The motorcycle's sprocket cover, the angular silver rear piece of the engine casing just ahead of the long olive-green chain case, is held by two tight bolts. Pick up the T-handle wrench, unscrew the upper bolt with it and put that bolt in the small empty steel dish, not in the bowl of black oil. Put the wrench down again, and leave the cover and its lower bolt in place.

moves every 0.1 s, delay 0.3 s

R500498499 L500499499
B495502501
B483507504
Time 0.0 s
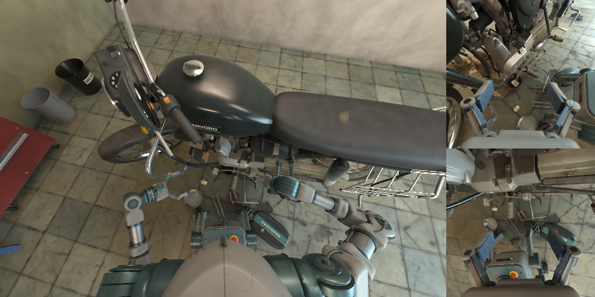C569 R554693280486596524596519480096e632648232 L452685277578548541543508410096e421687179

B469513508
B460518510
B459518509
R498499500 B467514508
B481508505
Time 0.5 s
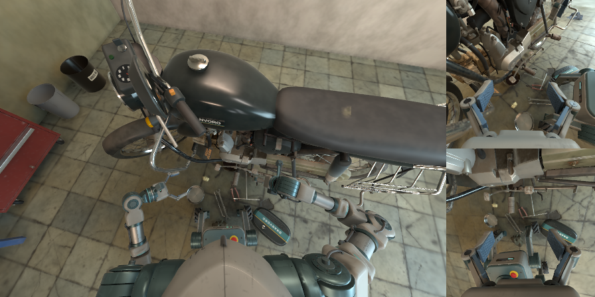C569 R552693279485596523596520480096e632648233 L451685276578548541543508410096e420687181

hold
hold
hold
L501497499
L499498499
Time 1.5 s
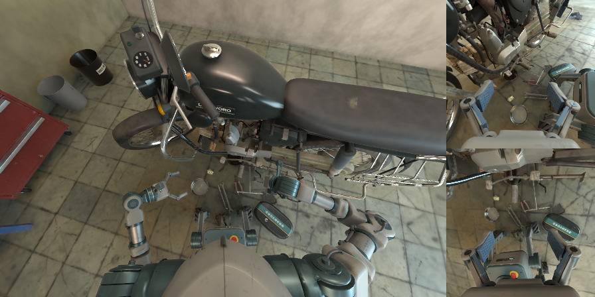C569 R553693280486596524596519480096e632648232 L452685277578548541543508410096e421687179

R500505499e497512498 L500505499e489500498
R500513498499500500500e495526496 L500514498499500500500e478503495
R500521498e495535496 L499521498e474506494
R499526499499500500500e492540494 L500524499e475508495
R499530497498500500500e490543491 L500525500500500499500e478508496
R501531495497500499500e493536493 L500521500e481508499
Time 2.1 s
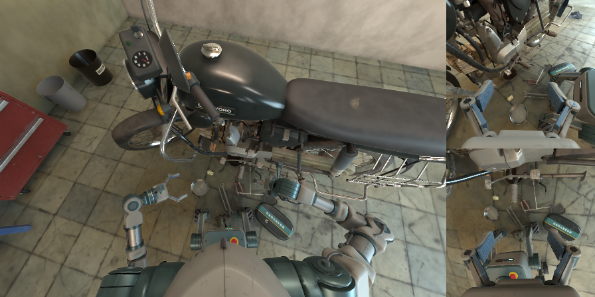C569 R554693276486596523596519480096e632650228 L452686273578548541543507410096e417684175

R501531492495500499500e497528498 L500518499e483508500
R500530491495500500500e499524500 L500515499501500500500e482507500
R500525492496500500500e500523501 L500512500e480506502
R500514495e500517503 L500505501501500500500e479501504
R500503498499500500500 L500499501502500500500e485497504
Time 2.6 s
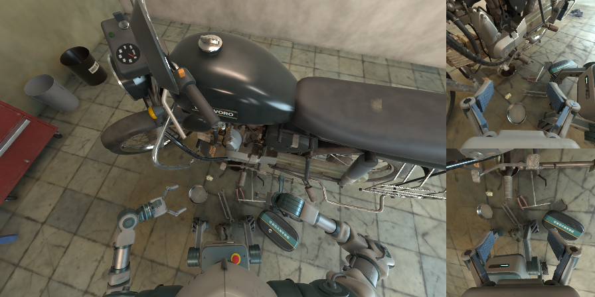C569 R555694259486598517596517479096e629653209 L453683258578548540543506410096e406672157

L499497500e494497502
hold
hold
hold
R499499499
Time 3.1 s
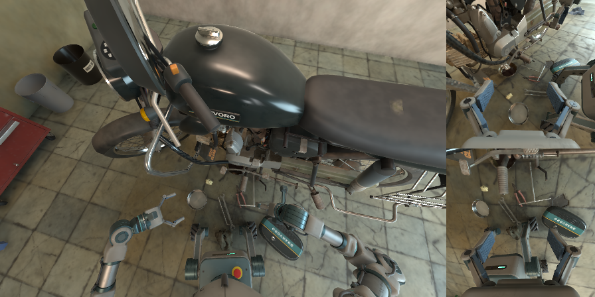C569 R555691249486598513596517479096e630650201 L453676250578548541542509410096e398663149

R497500498500498501500
R492501496499495504500
R486502494498492507500
R480501492497490510500
R475501489497487513500
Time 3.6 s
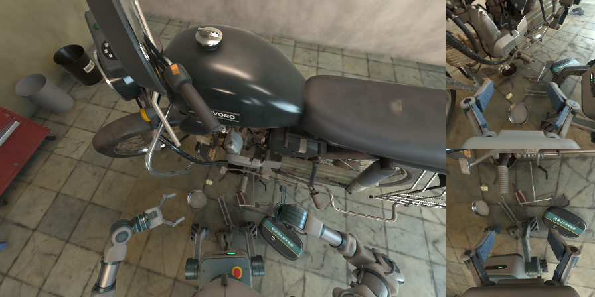C569 R554692248485598512596517480096e630650201 L453677250578548541543508410096e398663149

R470500488498485516500
R466497487499484519500
R463492487500483523500
R461488488502484526500
R460483491505487529500e496505494
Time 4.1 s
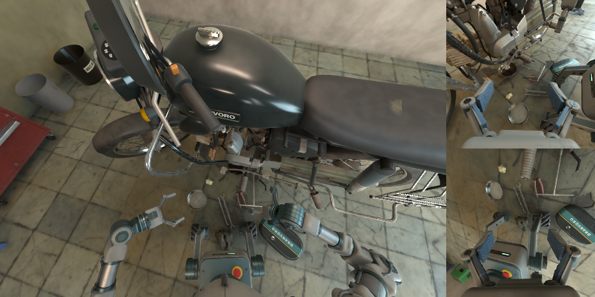C569 R542693244464593502593537499096e629652200 L453677250578548541543508410096e398663149

R461478496507490531500e497505494
R464474502509494532500e495506493
R469472510512500532500e494507491
R476472520514506531500e494507491
R484475529515513528500e494508491
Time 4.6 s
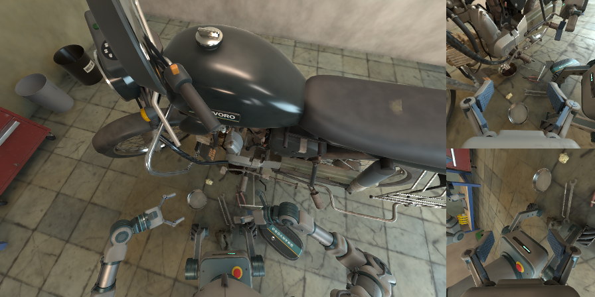C569 R521686239424565491561575525096e627655197 L453677250578548541543508410096e398663149

R493481537515519523500e493508490
R504490543514525517500e493508489
R514501546512529509500e492508488
R523515547509532502500e492508488
R531527544506533495500e492508488
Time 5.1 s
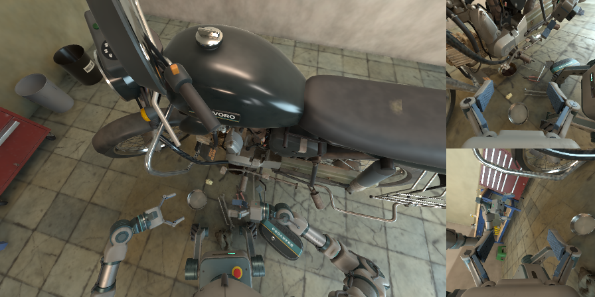C569 R509674251403517515522588542096e624659192 L453677250578548541543508410096e398663149

R537541537502532487500e492508488
R541551527498529482500e492507490
R543562514492525477500e493505490
R544566502488521474500e493505491
R542568490484516472500e494505492
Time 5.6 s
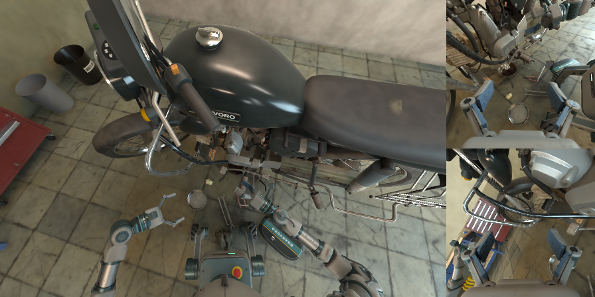C569 R523684275427511567547580537096e620663186 L453677250578548541543508410096e398663149

R539566479481511472500e494505493
R535561470479507474500e494504493
R530555463478503476500e494503494
R525548459478499479500e495503495
R521541459479497482500e495503495
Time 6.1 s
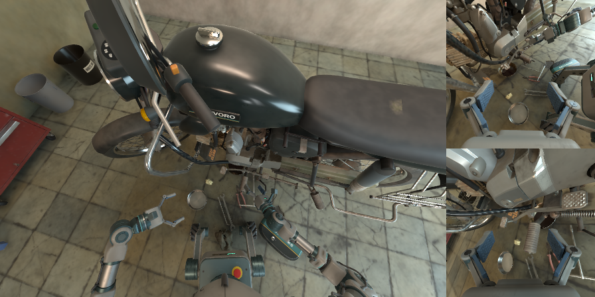C569 R545720275469554578587550500096e617665180 L453677250578548541543508410096e398663149

R517533461481496485500e495503496
R514524464483496488500e496502497
R510518470485496491500e497502498
R507512478489497494500e498502500
R505507485493498496500e499502500
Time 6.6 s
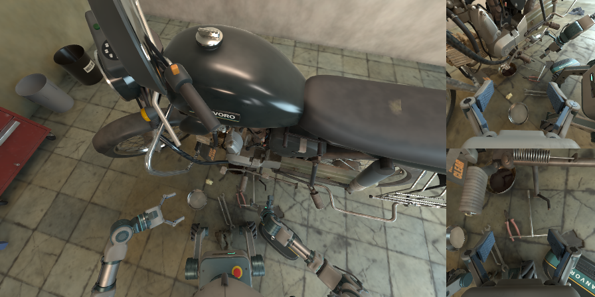C569 R559746255495586551599512490096e614667176 L453677250578548541542508410096e398663149

R502502492496499498500e499501500
R500500498
hold
hold
R500498500
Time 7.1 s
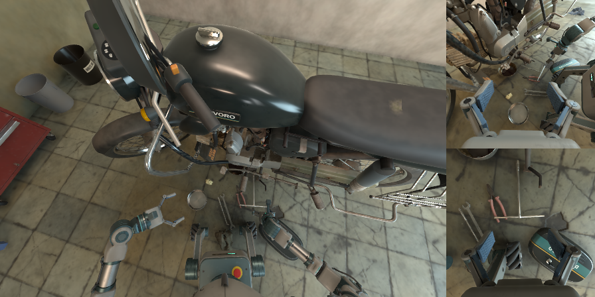C569 R562752243502594534600500494096e614667175 L453677250578548541543508410096e398663149

hold
hold
R500497500
hold
hold
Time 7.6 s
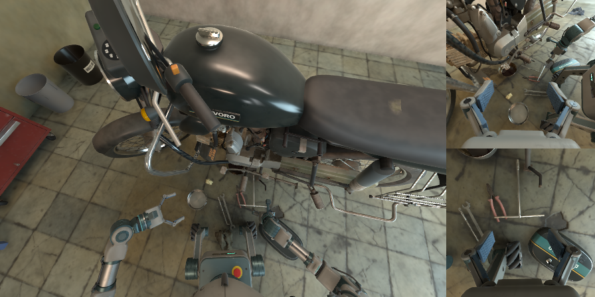C569 R562752244502594534600500494096e613667175 L453677250578548541543508410096e398663149

hold
R500514507500500500460
R499530515500499500460
R498535517501499500460
R498534517501500501462
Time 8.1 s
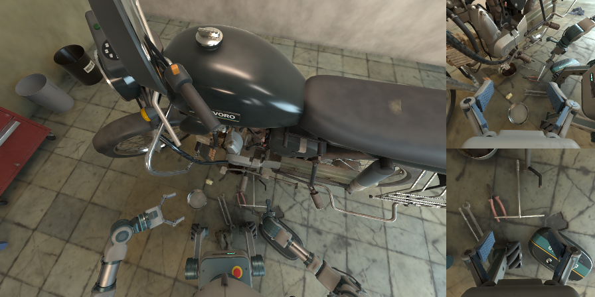C569 R562753244502594534600500494096e614667175 L453677251578548541543508410096e398663149

R498534517
R498534517500500500500
R498534517
R498531516
R499518509
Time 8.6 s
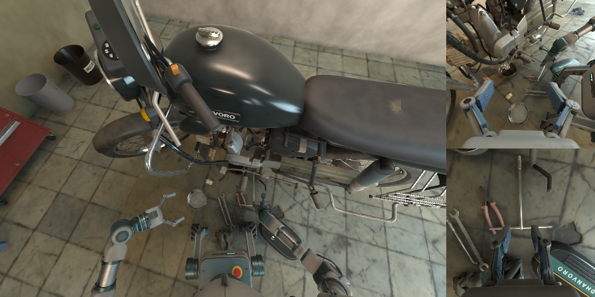C569 R562773254502594534600500494040e603675184 L453677250578548541543508410096e398663149

R500504502
hold
hold
R502513504500500500496
R503526509
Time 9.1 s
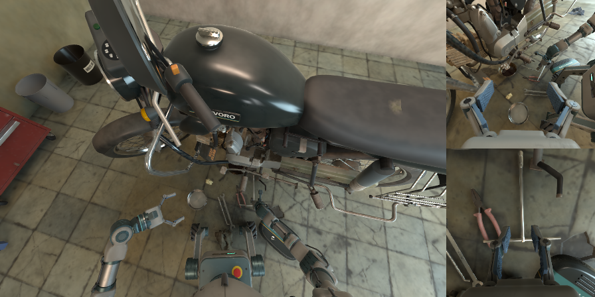C569 R561784259502594534600500495040e594680192 L453677250578548541543508410096e398663149

R502530511
R502528510
R501521508
R501514506500501500500
R501510504
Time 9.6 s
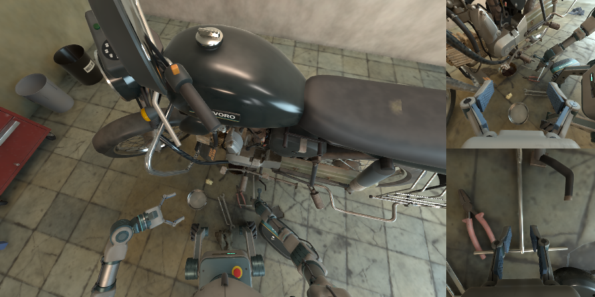C569 R562796263502594534600500494036e586682199 L453677250578548541543508410096e398663149

R500507502
hold
R500500500500500500463
hold
hold
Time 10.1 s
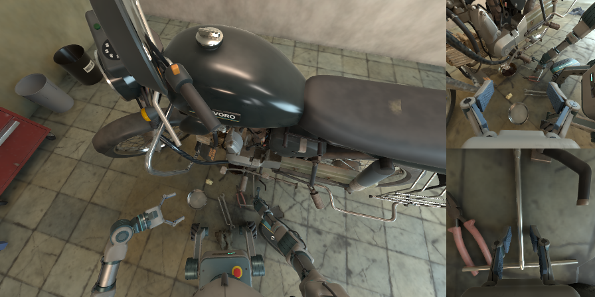C569 R563803266502594534600500493036e574682209 L453677251578548541543509410096e398663149

R499501500
R500499500500500500500
hold
R501499501
hold
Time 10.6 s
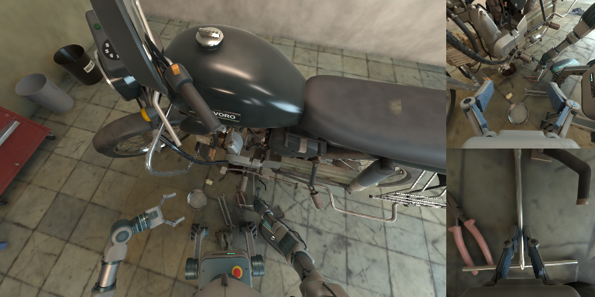C569 R563803265503594534600500493009e575682209 L453677250578548541543508410096e398663149

hold
hold
R500486500 L522501501500502496500
R500474500 L543504503501504493500
R500467497499500501500 L549504504502504492500
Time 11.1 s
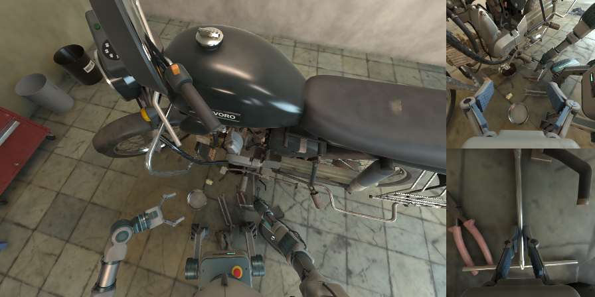C569 R563803265502594534600500493009e575682209 L453677250578548541543508410096e398663149

R497462493498501501500 L548504504501505491500e527522516
R495457488496501501500 L547504507501505491500e529523519
R493453484494501502500 L545505512501505491500
R490452481493502503500 L542505518501504491500
R488452481494502503500 L539504522502504491500
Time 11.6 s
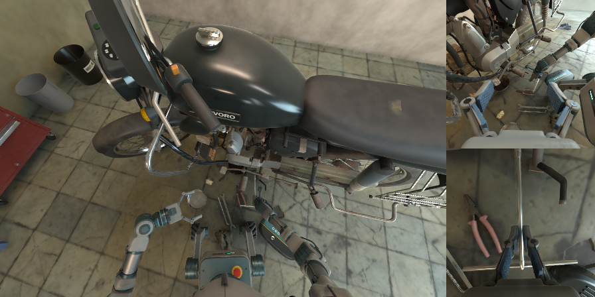C569 R562787264503595531600500492009e590681199 L475680253587535535536504407096e407671155

R487452481495503503500 L536504528502505491500
R486452482496503503500e513493488 L534504533501504492500
R486452484497503504500 L533504533501504493500
R486452486498504504500 L533503532501503493500
R488450491500504505500 L533501530501502494500
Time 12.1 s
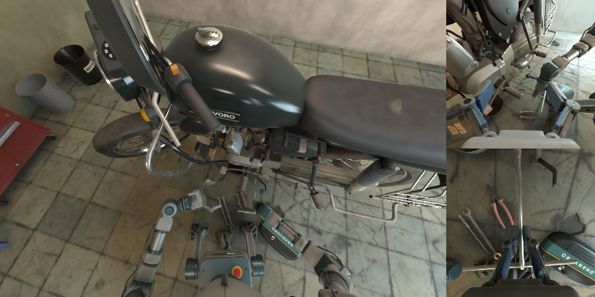C569 R556761253499598521599504488009e605674191 L497683265594519528528501404096e421681171

R490449494501503506500 L534500527501502496500
R491448496503503507500 L536499523
R491448498504503508500e511491494 L536498520500500499500
R492450501505503508500 L536497518
R493453504506504508500 L537497517
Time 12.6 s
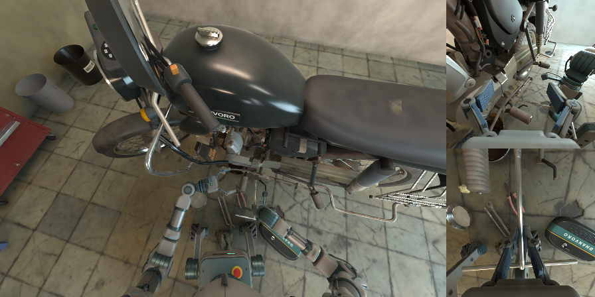C569 R549734248491597521597513482009e613669186 L516685282597509522522500402096e436685191

R493459509508505509500 L537496517
R494466515510505509500 L538496516
R495471520511505510500 L538496517
R496476520511506510500e500498492 L537496516
R498485512508504506500 L537496516500499500500
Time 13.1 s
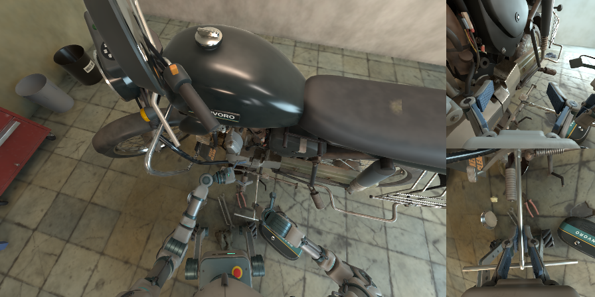C569 R545710250477592533592531477009e619663183 L537684291597508522522500402096e450683204

R499493504 L535496515
L521497509
L506497503
hold
hold
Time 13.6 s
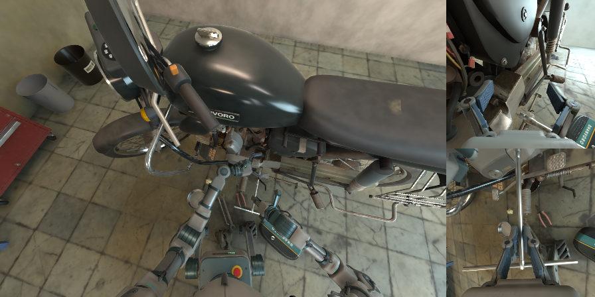C569 R543703258470583546586544476009e619663180 L556684300597508522522500402096e465677216

hold
L500498499
R499498499 L500497499
L499496499
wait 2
L500498499
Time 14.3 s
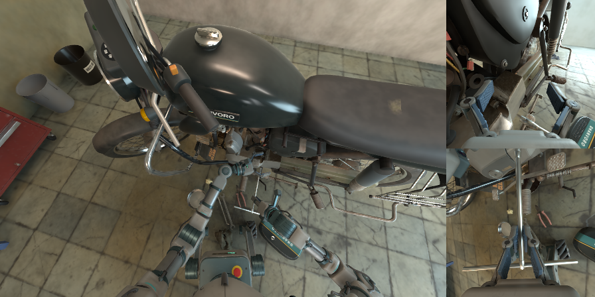C569 R543703258470584546587544476009e619663180 L557683301597508522522500403096e466676217

hold
R500498501 L491503498500500500474
R501498505 L475512496
R501497508 L465518494
R501497509 L462520494
R501497506 L463520494
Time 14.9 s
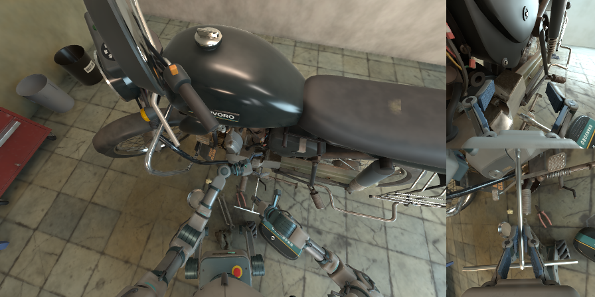C569 R543703258470584546587544476009e619663181 L553685300597508522522500403088e465676216

R501498502 L463519494
R500498500 L472514495
L487505498
L497500499
hold
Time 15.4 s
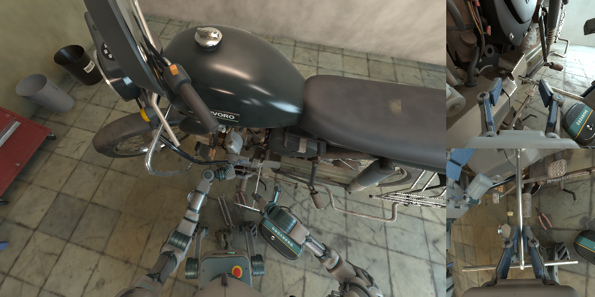C569 R544703262470584546587544476009e619663184 L533697297597509523523500403070e454681210

hold
R503501505
R506504511
R505502514501500501500
R505500515
R505499516
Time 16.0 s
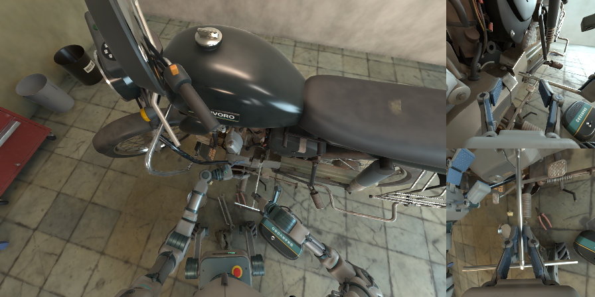C569 R544703263470584546587544476009e619663184 L532698297597508522522500403070e453681209

R504499515
R503498511
R502497508
R502498507
R501498505e497503505
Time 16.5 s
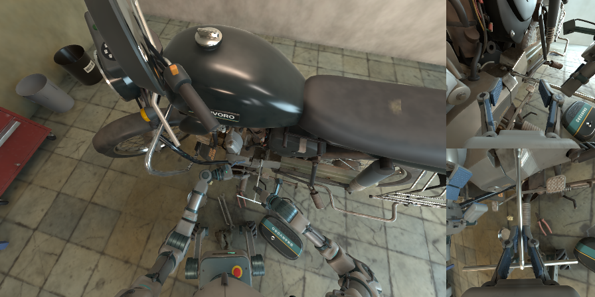C569 R547705271470583547586545476009e620663189 L532698297597508522522500403070e453681209

R501497503e497503503
Re498502502
hold
hold
R500498500
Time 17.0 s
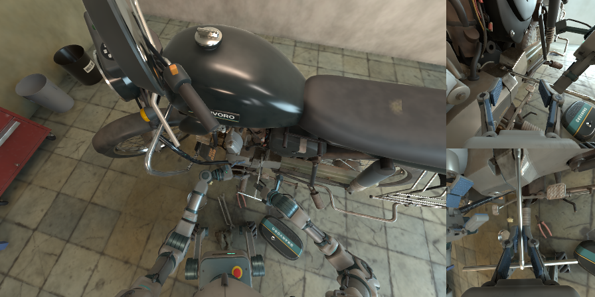C569 R548705274469583546586545477009e619663191 L532697297597508522522500403070e453681209

R500498502
R501497503
R501497503
hold
hold
R501498503 L500498500e495498505
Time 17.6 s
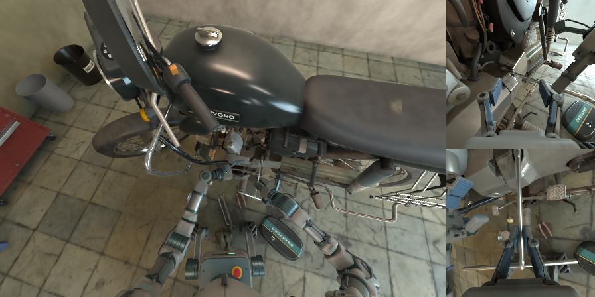C569 R548705275469583546586545476009e619663192 L532697297597508522522500403070e453681209

Le482497511
L500498499e474495515
Le473494516
L500498499e475492518
Le477491519
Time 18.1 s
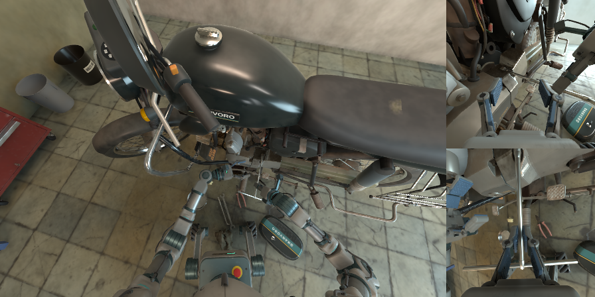C569 R548705275469583546586545476009e620663192 L532697297597508522522500403070e449681211

Le480490519
L496497497498499499470e480492513
L482492489491493496500e471499492
L469488481484487493500e461503472
L464487477481484492500
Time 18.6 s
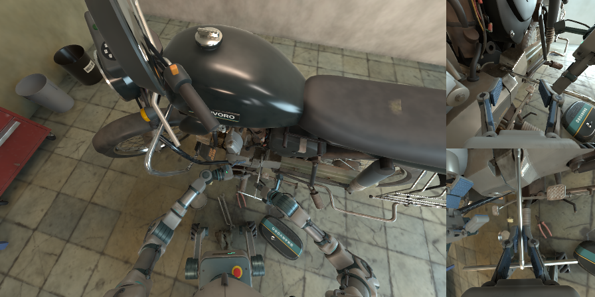C569 R548705275469583546586545476009e620663192 L532697297597508523523500403069e434677219

L464487477480484492500
L465487478481484492500
L468487477481484492500
L475487477481484491500
L483489477481483491500
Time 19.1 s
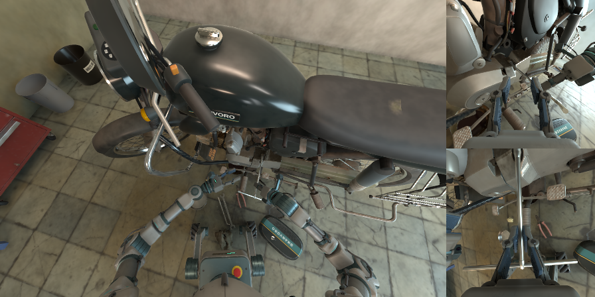C569 R548705275469583546586545476009e620663192 L515692287589508545545466417040e412675208

L491491476481483492500
L497494475480484492500
L503495475480484492500
L507496474481484492500
L508496474481484493500
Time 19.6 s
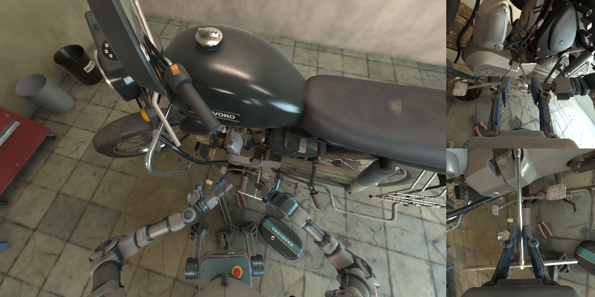C569 R549705275469583546586545476009e620663192 L505687274572516568558433453040e394666204

L509498476482485494500
L514502481487488495500
L520506487491492496500
L524511494
L524513501499499499500
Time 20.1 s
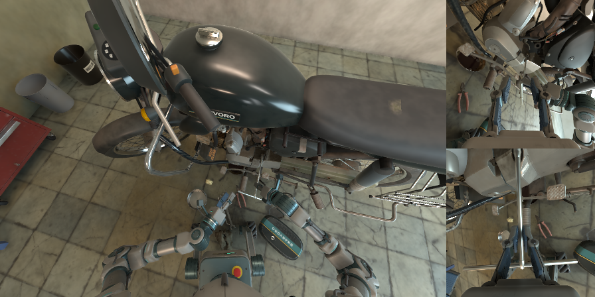C569 R549705276469583546586545476009e620663192 L509686260554533578555416498040e402673196

L520512510
L515510516
L512508518
L511507516500500500460e511501516
L506504510e506500512
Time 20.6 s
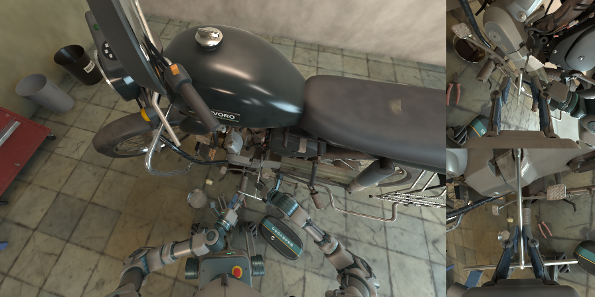C569 R549705276469583546586545476009e620663192 L521693261550536579552415505040e417680193

L501500503e501500505
Le500500502
hold
hold
hold
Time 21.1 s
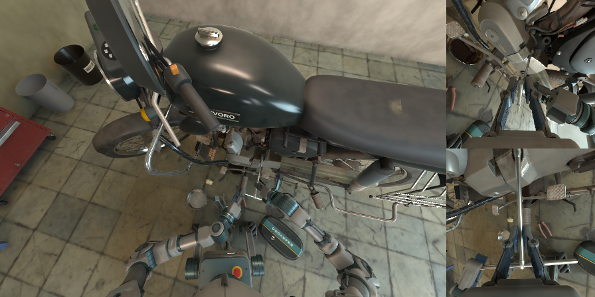C569 R548705275469583546586545477009e620663192 L525695267550536579552415505008e422681198

hold
R501498503501500500525
hold
hold
hold
hold
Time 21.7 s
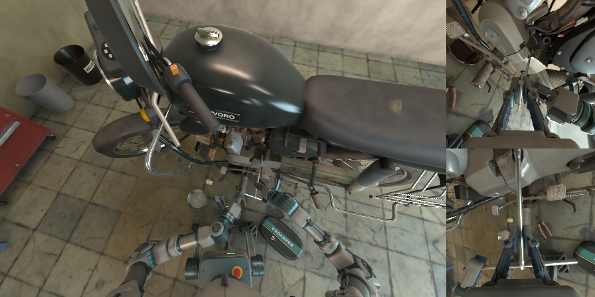C569 R549705276469583546586545477013e620663192 L525695267550536579553415505007e422681198

hold
R501496499499501500500
R506489496498503501500
R512485492495507503500
R513493488489516508500
R511503485484523511500
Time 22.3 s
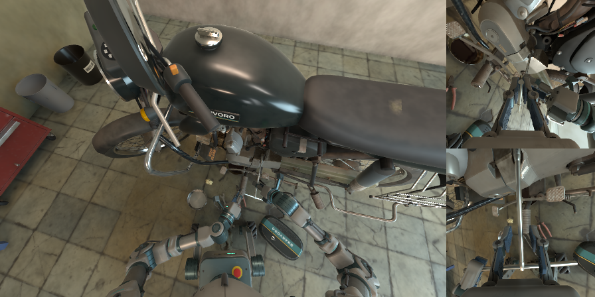C569 R549704276470583546586545476034e620663193 L525695266550536579553415505007e421681198

R511508484482526512500e491508486
R511508484481526513500e490509485
R511508484481526513500
R510508484481526512500
R510508483481526512500
